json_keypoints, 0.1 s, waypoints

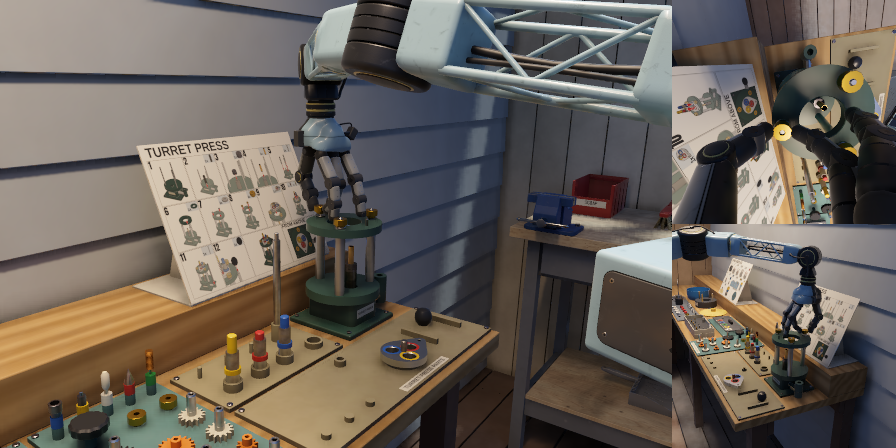R 969 49 241, 0 -2 -100, -98 -22 0, 22, tips 0 -26 178, 30 89 179, 0 19 178, -30 74 180. Camera -99 604 488, 85 -47 -24, -48 -88 2
{"arm": {"points": [968.4, 51.0, 360.7, 989.1, 53.7, 240.7, 948.0, 44.3, 240.8], "thumb": [0.0, -26.0, 177.6], "index": [30.3, 88.5, 178.6], "middle": [0.0, 19.4, 178.3], "ring": [-30.3, 73.7, 180.4]}}

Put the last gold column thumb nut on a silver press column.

{"arm": {"points": [969.0, 52.7, 359.7, 981.7, 48.1, 239.7, 954.3, 52.9, 239.8], "thumb": [0.0, -21.2, 175.9], "index": [30.3, 89.1, 178.5], "middle": [0.0, 11.5, 175.7], "ring": [-30.3, 73.2, 180.3]}}
